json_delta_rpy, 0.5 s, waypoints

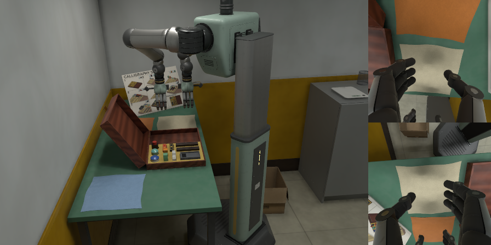R 388 -60 141, 0 0 -100, -74 67 0, 59, tips 0 -39 145, 23 37 147, 0 38 147, -23 37 147. L 499 63 138, -1 0 -100, 74 -67 -1, 60, tips 0 40 145, 23 -38 146, 0 -38 147, -23 -37 146. Base. Camera -877 1243 858, 64 -64 -42, -72 -69 -4

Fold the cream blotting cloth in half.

{"right": {"position": {"x": -0.8, "y": -5.2, "z": -61.2}, "rotation": {"roll": 0.0, "pitch": 0.2, "yaw": -0.5}, "grip": 0.48, "thumb": {"thumb_x": 0.0, "thumb_y": -0.4, "thumb_z": 0.0}, "index": {"index_x": 0.0, "index_y": 0.1, "index_z": 0.0}, "middle": {"middle_x": 0.0, "middle_y": 0.4, "middle_z": 0.0}, "ring": {"ring_x": 0.0, "ring_y": 0.1, "ring_z": 0.0}}, "left": {"position": {"x": 0.8, "y": -5.2, "z": -59.2}, "rotation": {"roll": 0.0, "pitch": 0.2, "yaw": -0.5}, "grip": 0.48, "thumb": {"thumb_x": 0.0, "thumb_y": 0.4, "thumb_z": 0.0}, "index": {"index_x": 0.0, "index_y": 0.4, "index_z": 0.3}, "middle": {"middle_x": 0.0, "middle_y": -1.0, "middle_z": 0.2}, "ring": {"ring_x": 0.0, "ring_y": 0.2, "ring_z": 0.2}}, "base": {"forward": 0.1, "left": 0.0, "turn_left": 0.0}}
